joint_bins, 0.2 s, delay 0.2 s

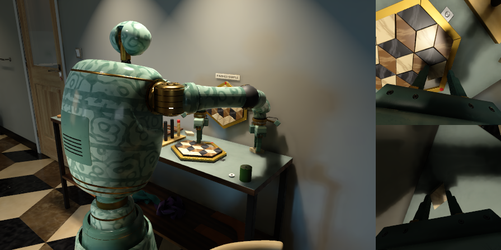R joints 101 30 -115 52 -98 82 47, 649 -310 791, 0 1 -100, -78 -63 -1, 37. L joints 100 0 -106 70 119 -88 36, 532 -37 803, -1 0 -100, 87 50 0, 45. Torso joints 235. Base. Camera -583 -883 1305, 74 61 -29, 64 -77 0

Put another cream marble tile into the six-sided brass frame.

137 131 127 163 120 129 164 68 127 140 132 125 127 126 112 131 128 128 128 128
